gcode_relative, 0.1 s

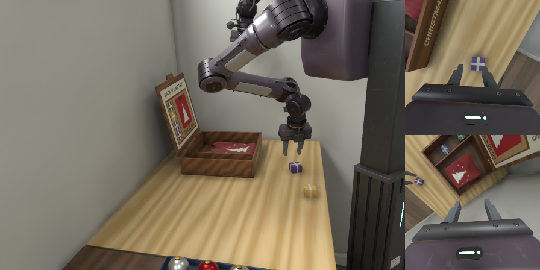R 574 41 421, 12 13 -98, 95 26 15, 56. L 254 33 90, 26 -11 -96, -42 -91 0, 45. Base. Camera -635 876 604, 84 -43 -33, -48 -88 -8

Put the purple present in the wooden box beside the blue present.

T2 G91 G1 X-2.8 Y-3.1 Z-5.8
